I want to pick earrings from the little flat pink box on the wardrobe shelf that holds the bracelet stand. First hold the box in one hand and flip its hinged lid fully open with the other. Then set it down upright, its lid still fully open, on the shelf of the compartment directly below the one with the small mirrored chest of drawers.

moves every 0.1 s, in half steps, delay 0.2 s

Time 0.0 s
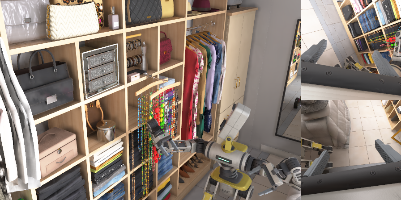C523 R533750629557564448445483419110e519776690 L634750556427566516480457588110e709767582

hold
R500496500 L500496500
R500488500e500488500 L500488500e500488500
R500476500e500476500 L500476500e502474499
R500464500e498464501 L500464500e502464499
R500456500e500456500 L500456500e500456500
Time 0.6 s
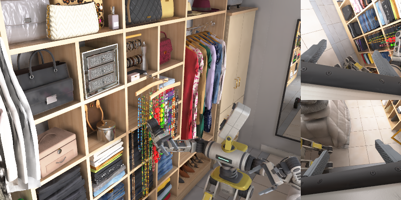C523 R533747629557564448445483419110e519773690 L634747556427566516481456588110e709764582

R500448500e502448499 L500448500e496450500
R500446500e503446497 L500444500e494450500
R500452500e501454497 L500452500e496454500
R500458500e500458500 L500460500e500460500
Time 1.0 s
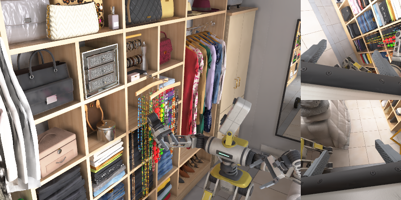C523 R533736629557564448445483419110e519762690 L634736556426566516481457588110e708754582

R500460500e500460500 L500460500e500460500
R500462500e500462500 L500462500e503462501
R500462500e500462500 L500462500e502462499
R500458500e500458500 L500458500e500458500
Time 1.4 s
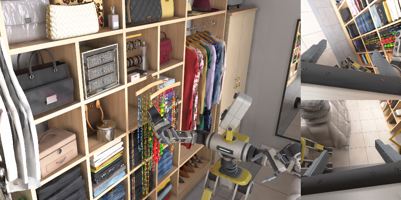C523 R533727629557564448445483419110e519753690 L634727556426566516480457588110e708745582

R500458500e500458500 L500458500e500458500
R500458500e500458500 L500458500e500458500
R500458500e500458500 L500458500e500458500
R500460500e500460500 L500460500e500458500
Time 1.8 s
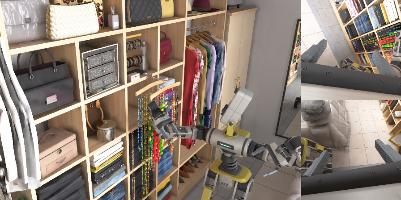C523 R533717629557564448444483419110e519744690 L634718556427566516480457588110e708735582

R500462500e498462501 L500462500e503462501
R500466500e497466503 L500466500e504464500
R500476500e496474506 L500476500e507470501
R500488500 L500488500e508484503
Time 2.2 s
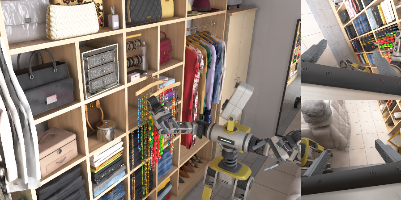C523 R533709629557564448445483419110e519736690 L634709556427566516480456588110e709727582

Le500496500
hold
hold
hold
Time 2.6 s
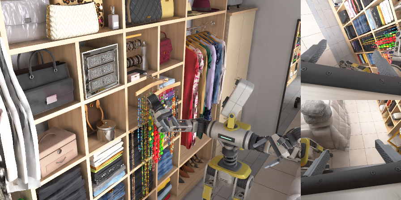C523 R533708629557564448445483419110e519734691 L634708556427566516480456588110e709725582

hold
E510506
E535520
E569540
E599557
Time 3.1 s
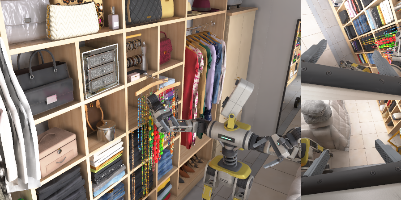C523 R533708629557564448445483419110e519734691 L634708556427566516480456588110e709725582

E616567
E615567
E597556
E564537
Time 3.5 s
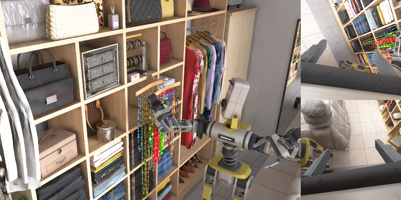C523 R533707629557564448445483419110e519734691 L634708556427566516480457588110e709725582

hold
hold
hold
hold
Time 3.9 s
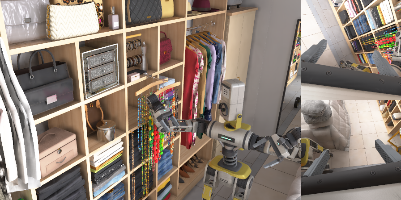C523 R533707629557564448445483419110e519734691 L634708556427566516480457588110e709725582

hold
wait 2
R499498497
R498496495496502501500
R492492491490504503500
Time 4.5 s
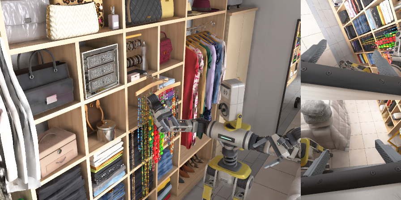C523 R532707629557564448444483419110e519734690 L634708556427566516480457588110e709725582

R486486487484504505500
R479478482478506507500
R474472478473510512500
R466464476467512516500e496498518
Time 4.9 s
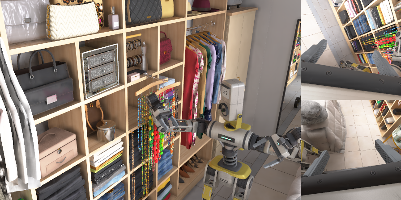C523 R530704626552560439443472423110e519734691 L634708556427566516480457588110e709725582

R458458475462514519500e494496517
R449450476458516524500e495498520
R439440479454520529500e495498520
R431428485452524536500e497500522
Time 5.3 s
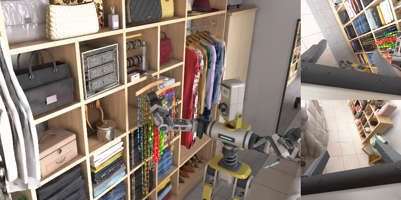C523 R520695620537546419442444441110e518733695 L634708556426566516480456588110e709725582

R423418497449528544500e495496521
R416410509447532549500e494500523
R412400523447536556500e495500528
R410390541448540565500e496498530
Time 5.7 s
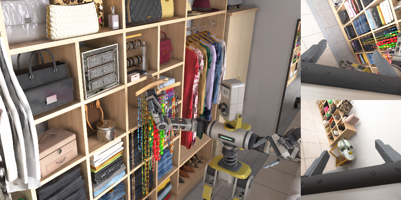C523 R504677619508518402458412480110e517732699 L634708556426566516481457588110e709724582

R415382564451548570500
R419370593451556574500
R434358638453562581500
R452346682452568585500
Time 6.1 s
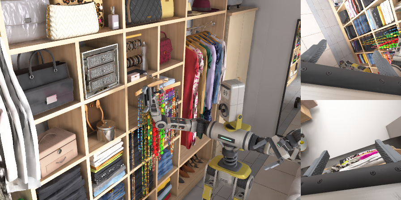C523 R484656625476480405508402519110e516732704 L633709553427566517480456587110e709725582

R515492530499498497500
hold
hold
R505480540
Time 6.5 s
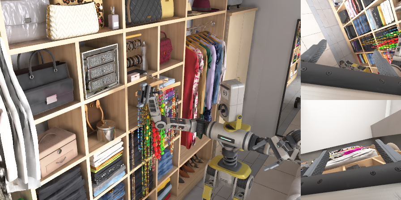C523 R484654625475477406514403520110e516732703 L633709555427566517480456588110e709725582

hold
R510492520497500501500
Re501504485
R506490521e502506475
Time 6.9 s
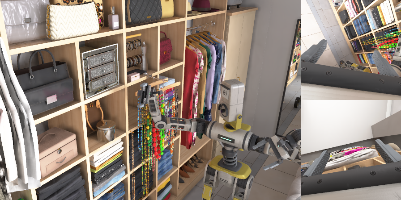C523 R484654625475477406514403520110e516733703 L634709555427566517480456588110e709725582

R501496511500500500500e499494508
hold
hold
hold
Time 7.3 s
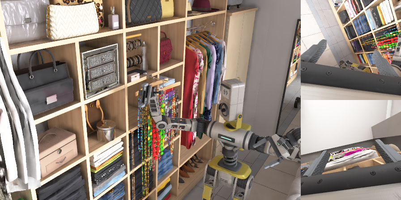C523 R485654625475477406515403520110e516733702 L634708555426566516480456588110e709725582

R499494516
hold
hold
hold
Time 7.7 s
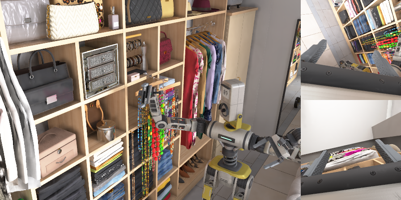C523 R485654625475477406515403520110e516732702 L634708556427566516480456588110e709724582

hold
hold
hold
hold
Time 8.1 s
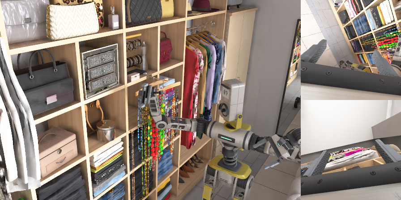C523 R485654625475477406515403520110e516732702 L634708555427566516480456588110e709725582

hold
hold
hold
hold
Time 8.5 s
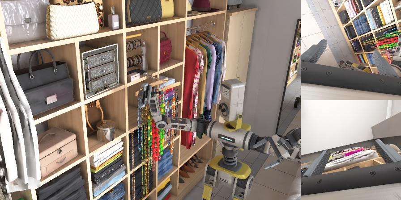C523 R485654625475477406515403520110e516732702 L634708555427566516480456588110e709725582

hold
hold
hold
hold
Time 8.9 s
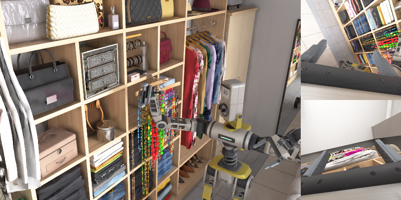C523 R485654625475477406515403520110e516732702 L634708555427566516480456588110e709725582

hold
hold
hold
hold
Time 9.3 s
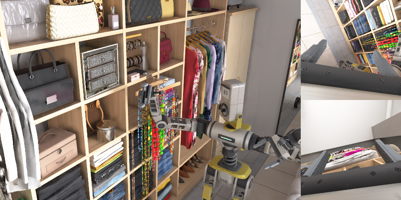C523 R485654625475477406515403520110e516732702 L634708555427566516480456588110e709725582

hold
R499490516496500501500
R516468516487498506500
R549422519471492517500
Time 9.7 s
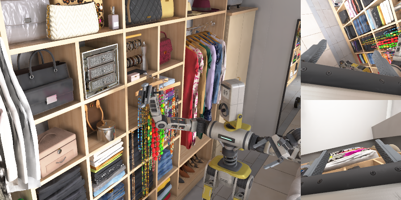C523 R486654625476476406515403520110e516733702 L634708555427566516480456588110e709725582

R586374527452486528500e512488451
R609350540438484534500e520486431
R604354559431486529500e525486428
R582380577434488520500e524486436
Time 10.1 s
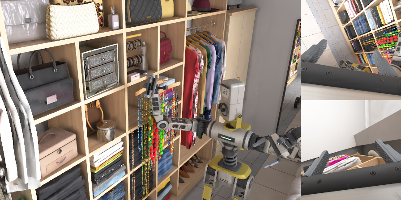C523 R502630632491444418528419552110e519730693 L634708556426566516480457588110e709725582

R552420571447492512500e521494450
R526460543469496504500
hold
R501496503
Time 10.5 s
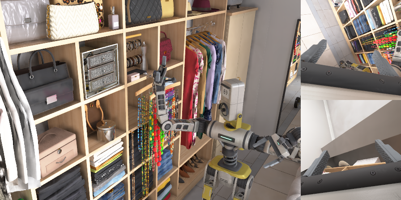C523 R514612645502417444531447579110e523728683 L634708556426566516480456588110e709725582

hold
hold
hold
R500500500499502502500
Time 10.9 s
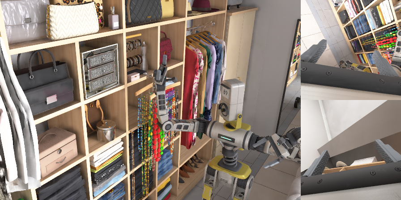C523 R514611645502417445530448580110e523728683 L634708556426566516480457588110e709725582

R501494509493502502500
R503484522487502502500
R507476536478504501500
R508470549470506500500
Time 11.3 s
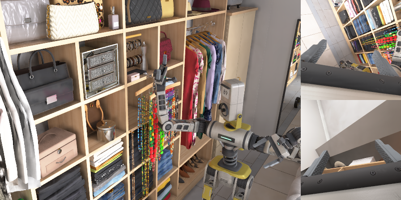C523 R514609647502414449532452582110e524728682 L634708556427566516480457588110e709725582

R506466563463508502500
R502464579456510500500e508494488
R499470590449512493500
R493478601444514489500
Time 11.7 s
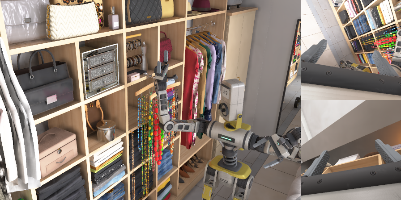C523 R516602661500403474537476590110e525727679 L634708556427566516480457588110e709725582

R484490609443514482500
R472504613441514475500e522490467
R466522607441514469500e516492478
R455540607443514462500e519492477
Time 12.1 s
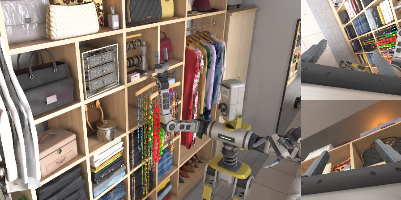C523 R512600684487402517546509588110e529725674 L634708556427566516481457588110e709725582

R448558596446510454500e521492476
R444572578450506449500e520492477
R443584561456504445500e520490477
R445592544461500442500e523490476
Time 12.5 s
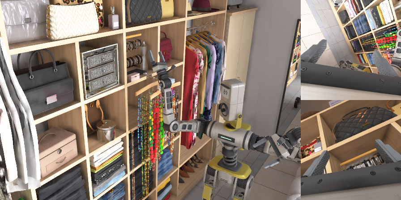C523 R501612705461426555559525576110e533724669 L634708556427566516480456588110e709725582

R450596527465494441500e522490480
R456596510471492443500e521490482
R463592498476490447500e518492483
R470584490480488453500e518490485
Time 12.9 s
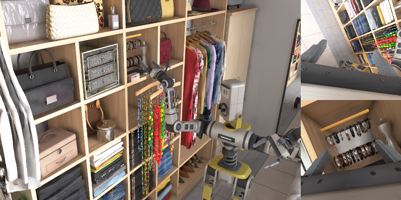C523 R490632712435465567567516573110e537722665 L634708556427566516480456588110e709725582

R479572487485486459500e515492488
R487560483489488464500e511494491
R491548484491490471500e511494493
R494534487494492481500e508496496
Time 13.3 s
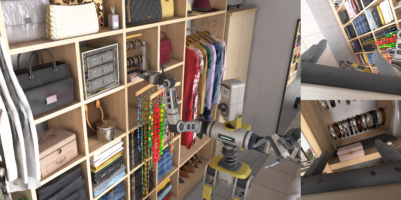C523 R485649709423496563563503578110e540721662 L634708556427566516480457588110e709724582

R498518493497496490500
R499506497
hold
hold
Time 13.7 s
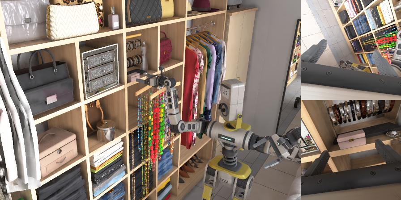C523 R484653707420505560560500580110e541721661 L634708556426566516480456588110e709725582

hold
hold
hold
hold
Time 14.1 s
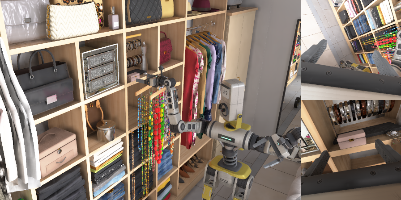C523 R484653707420505560560500580110e541721661 L634708556426566516480457588110e709725582

hold
hold
hold
hold
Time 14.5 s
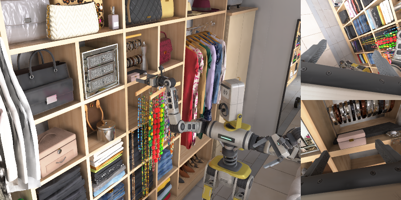C523 R484653707420505560560500580110e541721661 L634708556427566516480457588110e709725582

hold
hold
hold
hold
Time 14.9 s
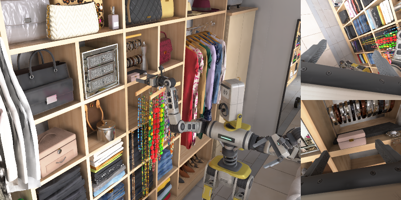C523 R484653707420505560560500580110e541721661 L634708556426566516480456588110e709725582

hold
hold
hold
R483510513498498499500
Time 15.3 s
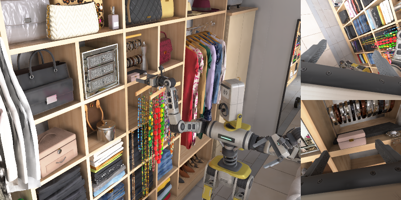C523 R484653707420505560560500580110e541721661 L634708556426566516480456588110e709725582

R467522529
R458524536
R456518536501500498497
R461510529
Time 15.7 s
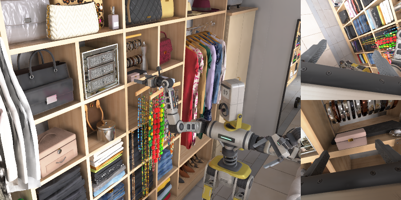C523 R478657712420505560560501580110e539722663 L634708556427566516480457588110e709725582

R468502525500500500496
R474502521
R480500516
R489500509
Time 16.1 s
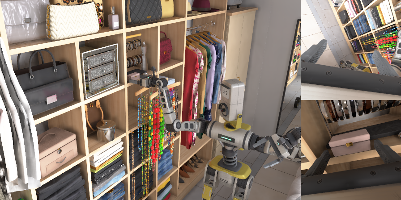C523 R471658718420506560560500580106e535722667 L634708556426566516480456588110e709725582

hold
hold
R500500500500500500460
R500500500500500500460
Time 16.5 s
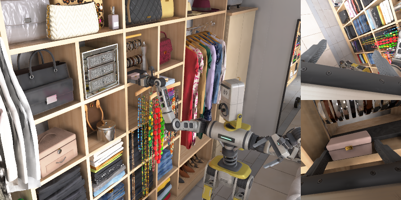C523 R469658719420506560560500580106e535722668 L634708556426566516480456588110e709725582

R500500500500500500466
hold
hold
hold
